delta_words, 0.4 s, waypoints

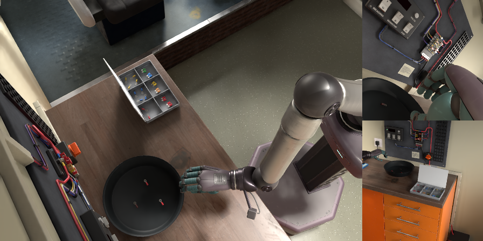R 13 1088 250, -67 74 0, -74 -67 0, 29, tips 15 25 124, 21 69 125, 4 69 125, -12 70 122, -28 71 109. Camera 1247, -1 91 41, 100 1 0

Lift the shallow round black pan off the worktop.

R left 19 down 88 near 1 open 1t500500500i500500500m500501500r500500500l500500500
